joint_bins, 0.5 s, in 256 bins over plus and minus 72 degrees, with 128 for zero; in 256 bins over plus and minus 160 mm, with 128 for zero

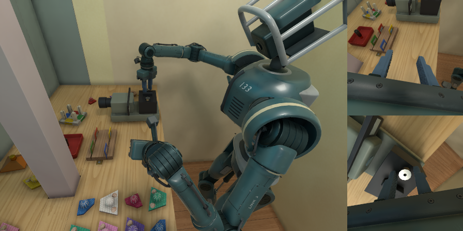R joints 86 44 -78 87 85 -99 -113, 520 -249 1065, 1 -2 -100, -42 -91 1, 34. L joints 18 27 13 127 76 -97 136, 430 202 1114, 45 -71 -54, -89 -35 -28, 50. Torso joints 467. Base. Camera 310 608 1547, 5 -80 -60, -99 -12 7

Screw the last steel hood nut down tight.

130 128 125 128 129 129 42 31 128 128 128 128 128 128 128 117 128 128 128 128
